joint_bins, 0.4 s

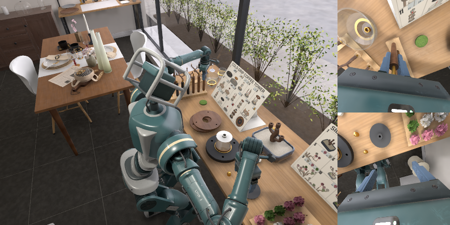R joints 100 95 -74 133 -72 109 48, 268 -369 216, 0 0 -100, -12 -99 0, 97. L joints 96 48 -95 44 -87 93 -51, 568 484 143, -1 0 -100, -73 -68 1, 19. Torso joints 279. Base. Camera -167 -745 1053, 25 71 -66, 92 -38 -7

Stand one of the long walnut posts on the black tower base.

128 128 128 128 128 128 128 224 147 124 130 126 126 149 130 21 128 128 128 128
